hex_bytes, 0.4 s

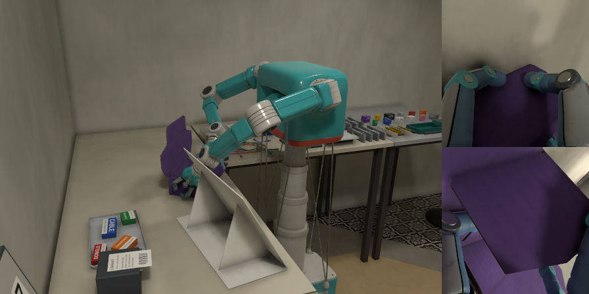R -84 676 1612, -30 55 -78, -18 -84 -51, 64, tips 0 -38 120, 94 0 110, 0 40 123, -90 0 114. L -169 692 1422, -57 77 29, -77 -38 -51, 18, tips 0 22 121, 23 0 121, 0 -10 119, -9 0 120. Base. Camera 1538, 0 34 94, 100 1 0

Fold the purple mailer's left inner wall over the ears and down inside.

8008008008008008005628008008008008008008008008008008008007A484777E7F2869803DE280080080080080080080080E7F980E8007F8800800800
